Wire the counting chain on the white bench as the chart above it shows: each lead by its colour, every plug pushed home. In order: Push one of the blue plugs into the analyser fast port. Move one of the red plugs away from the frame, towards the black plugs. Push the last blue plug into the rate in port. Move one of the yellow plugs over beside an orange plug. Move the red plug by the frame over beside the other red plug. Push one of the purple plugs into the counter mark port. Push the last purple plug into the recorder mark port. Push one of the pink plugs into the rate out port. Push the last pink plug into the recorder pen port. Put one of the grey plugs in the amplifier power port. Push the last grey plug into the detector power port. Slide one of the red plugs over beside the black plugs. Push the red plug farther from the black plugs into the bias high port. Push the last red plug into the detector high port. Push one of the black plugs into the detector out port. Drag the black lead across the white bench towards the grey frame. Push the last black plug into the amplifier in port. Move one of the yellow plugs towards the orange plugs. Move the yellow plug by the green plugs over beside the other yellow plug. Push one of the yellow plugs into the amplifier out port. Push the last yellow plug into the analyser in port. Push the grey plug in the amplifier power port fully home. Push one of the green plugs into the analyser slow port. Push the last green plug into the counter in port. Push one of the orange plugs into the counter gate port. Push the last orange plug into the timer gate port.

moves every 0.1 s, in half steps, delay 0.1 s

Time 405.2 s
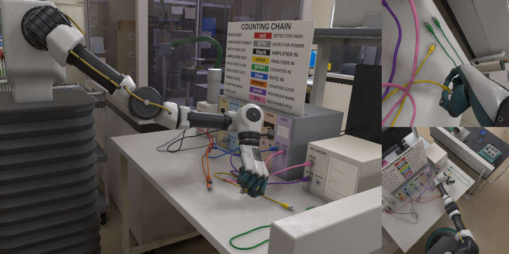C515 R542606467466594500542515410001t517535606i520557608m507545562r490543556l478542551e467546488

R466514506482538487500
R464514504486528487500
R462516505491516492500
R464516504495508497500
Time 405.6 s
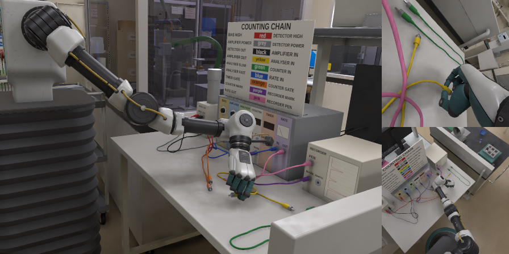C515 R536610468474596496519501402002t517534606i519557609m507545562r490543556l478542551e464550491

R466516504
R472512504
R480508502
R488500501
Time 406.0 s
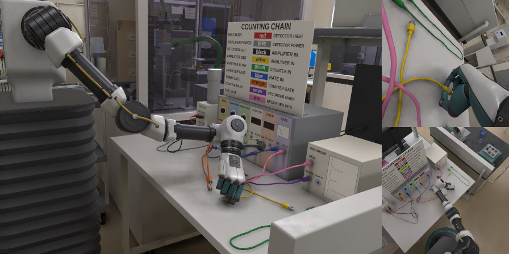C515 R530613468474597495517500401002t518534606i519557609m507545562r490543556l478542551e458556489

hold
R496496501
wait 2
Rt501504498i501496498
Rt500499500i500499500
Rt500498500i500502500
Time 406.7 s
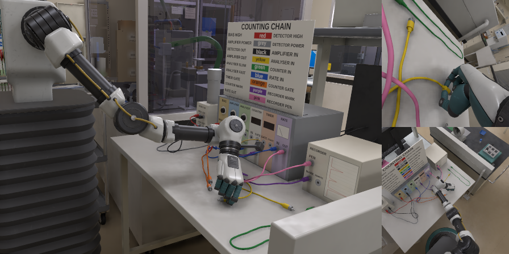C515 R529614468474596495517500401002t518534606i519557609m507545562r490543556l478542551e457557489

Rt500496500i499504500
Rt499491500i498512499m500499503r500499502l500499501
Rt499490500i498512498m500499506r500497504l501497503
Rt499496500i499507499r500499505l500499504
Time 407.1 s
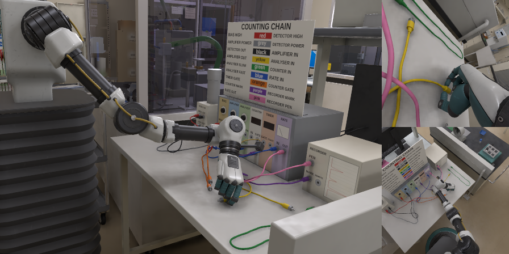C515 R529614468474596495517500401010t517529606i518563609m507545563r490543556l478542551e457557489

Ri500501500m500500506r500499503l500499503
Rt500502500m500500506r500500502l501499505
Ri500499500r500500502
Ri500499500m499500503r500500502l501500504
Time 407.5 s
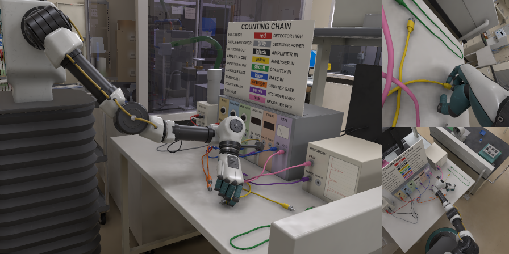C515 R529614468474596495517500401017t517525606i517569608m507544571r490541561l478539556e457557489

Rr500500502l500500502
Rr500500502
Rr500500502
hold
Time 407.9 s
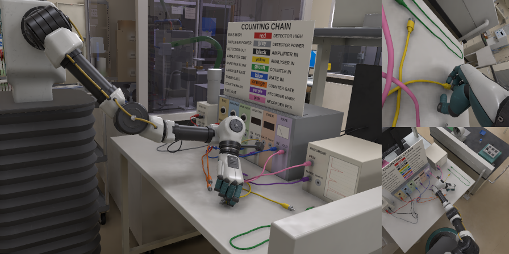C515 R529614468474596495517500401016t517525606i517569608m506544574r490541564l479539559e457557489

R498492501r500499501
R498486501r500499501
R498476501
R496468501
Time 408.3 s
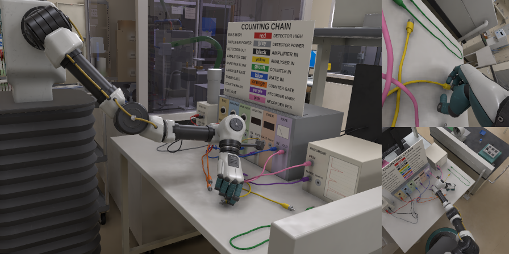C515 R529612468474596495517500401016t517525606i517569608m506544574r490540566l479539559e457557488

R496460501
R498458501
R498464501
R496474501
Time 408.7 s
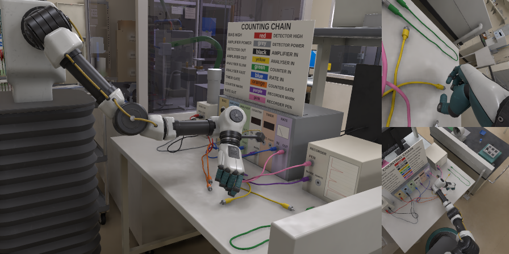C515 R529605468474597495517500401016t517525606i517569608m506544574r490540566l479539559e456558487

R496484501
hold
hold
hold
B500496497
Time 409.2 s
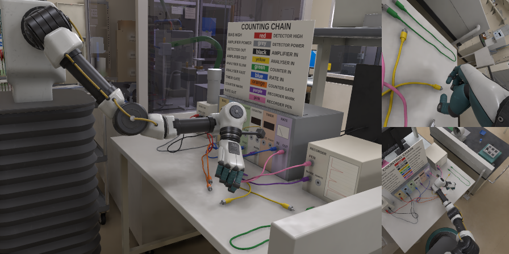C515 R529603468474596495517500401016t517525606i517569608m506544574r490540566l479539559e457557486

B500487490
B501476480
B501466472
B501459467
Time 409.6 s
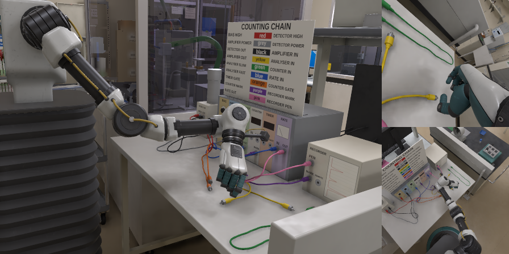C515 R530603457474597496513499401016t517525606i517569608m506544574r490540566l479539559e458557479

B500456465
B500459467
B501466472
B501476480
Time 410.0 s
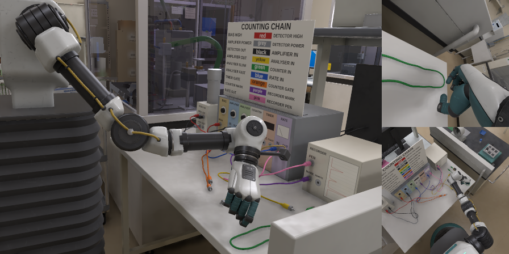C515 R532604425474596499503500400016t517525606i517569608m506544574r490540566l479539559e462557456

B500488489
hold
hold
hold
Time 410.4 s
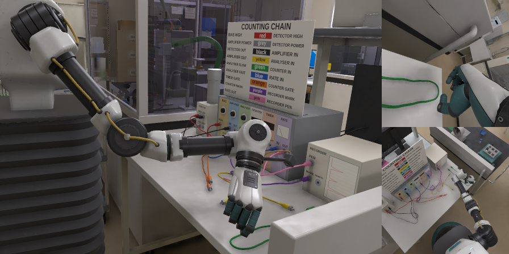C515 R531603418474597500500500400016t517525606i517569608m506544574r490540566l479539559e462558447

hold
hold
hold
hold
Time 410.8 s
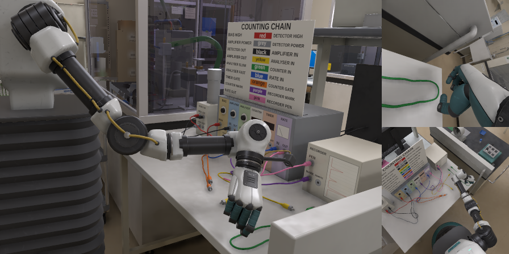C515 R531603417474596500500500400016t517525606i517569608m506544574r490540566l479539559e462557447

hold
hold
hold
R503494503502494499500
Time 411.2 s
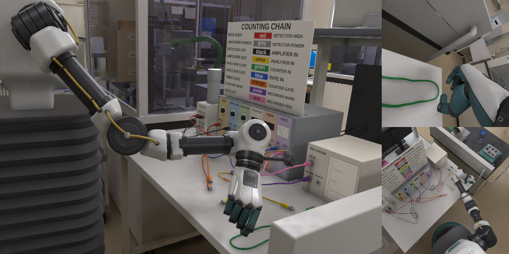C515 R531603418474596500500500400016t517525606i517569608m506544574r490540566l479539559e462557447

R508490506504486501500
R515482510507474502500
R523476514509462502500
R529472521511452503500
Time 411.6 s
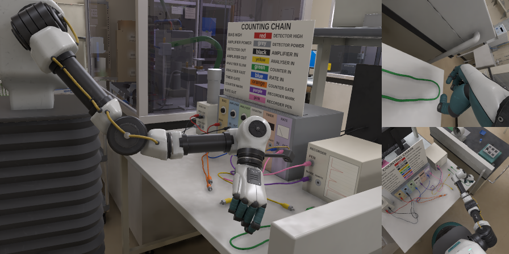C515 R533601419473596500513503401016t517525606i517569608m506544574r490540566l479539559e462557447

R534468523513446502500
R536464523513442502500
R536462523511440501500
R534462523511440501500
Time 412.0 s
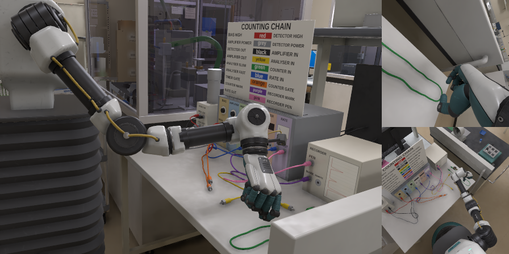C515 R541596423471596497549512414016t517525606i517569608m506544574r490540566l479539559e462557446

R534462525508440500500
R533464526508440500500
R531470527506440500500
R531474527506440498500
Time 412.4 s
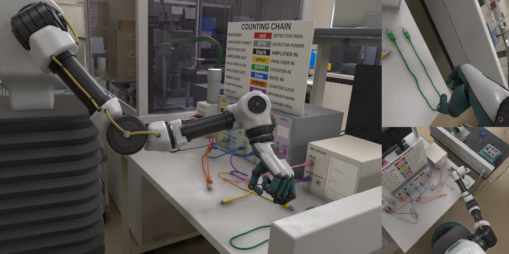C515 R548589428473596491580517443016t517525606i517569608m506544574r490540566l479539559e463556445

R531478528505440496500
R532482530503440497500
R532484532503440495500
R533488536502440493500
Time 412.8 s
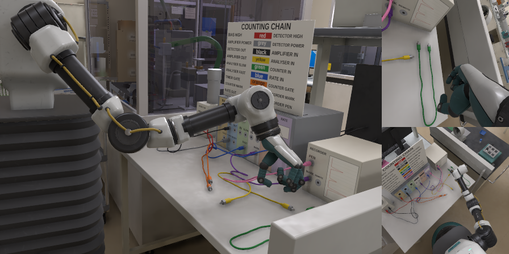C515 R555586433479596483597517481016t517525606i517569608m506544574r490540566l479539559e464555443

R535492536504440491500
R534498538503442489500
R534498538503442489500
R533500541500442487500
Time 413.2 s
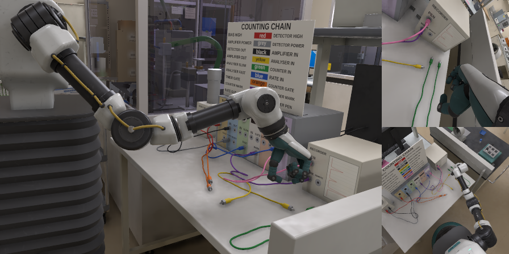C515 R563585440494598479597511523016t517525606i517569608m506544574r490540566l479539559e466553443

R530502539500442485500
R525504536500448485500
R521500529500456487500
R515500523499468490500
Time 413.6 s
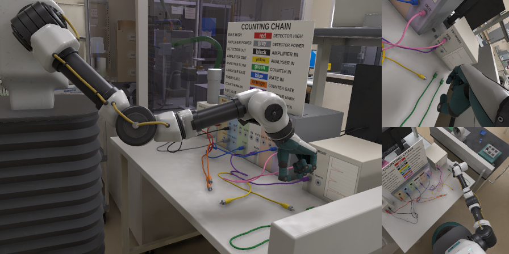C515 R571586448510597480582503557016t517525606i517569608m506544574r490540566l479539559e468551444

R509498516500478492500
R502498508
R499496502
hold
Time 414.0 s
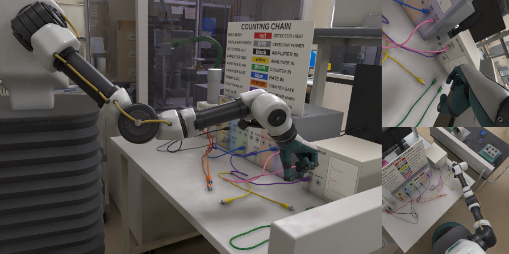C515 R573587450517597481573500568016t517525606i517569608m506544574r490540566l479539559e470549445

hold
R497502518
R495508533
R495522547
R495536547499502498500
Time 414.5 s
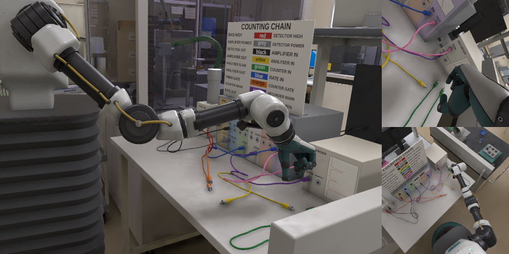C515 R573588454517597481574500568016t517525606i517569608m506544574r490540566l479539559e470550447

R495556533
R496570514
R496576501
R496572501
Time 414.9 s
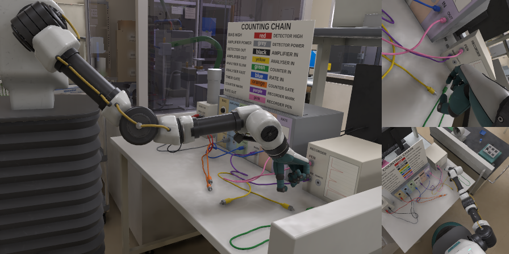C515 R573601460517597481574500567016t517525606i517569608m506544574r490540566l479539559e468552452

R498560501
R497544503
R496528501
R496516501
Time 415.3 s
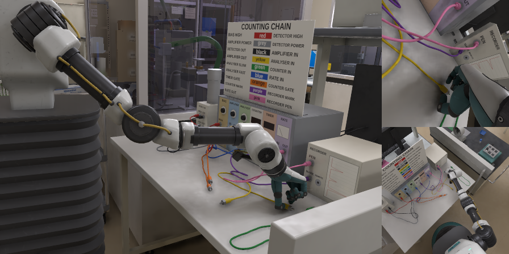C515 R572613460517597481574500567016t517525606i517569608m506544574r490540566l479539559e469552455

hold
hold
hold
Rt501505500i501496501
hold
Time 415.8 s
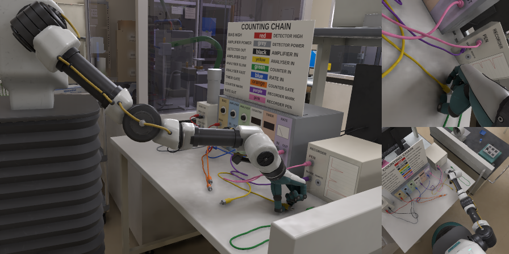C515 R573614460518597481574499567016t517525606i517568607m506544574r490540566l479539559e470551456

Ri501496501
Rt500502500i500495500
Ri500495500
Rt500497500i500495500
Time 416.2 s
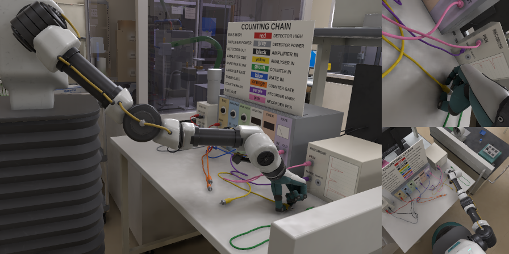C515 R573614460518597481574499567008t517530606i518564607m506544574r490540566l479539559e470551456

Rt500496500i500496501
Ri500496501
Ri500496501
Ri501495500
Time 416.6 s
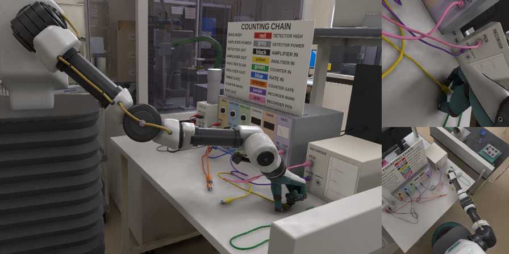C515 R573614460518597481574499567009t517527606i518559608m506544574r490540566l479539559e470551456

Ri501495500
Ri501495500
Rt500501500i499500500
Rt500507497i500496497m500500499r500500499l500501499
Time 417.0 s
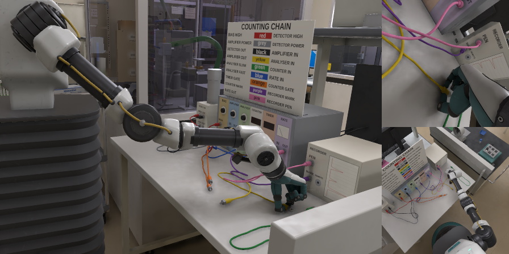C515 R573614460518597481574499567007t517527607i519554607m506544574r490540566l479539559e470551456

Rt501514495i502491494m501500497r500500497l501500497
Rt502516493i503487492
Rt501513494i503486491m500500497r500500497l501501497
Ri503486491m500500497r500500497l501501497
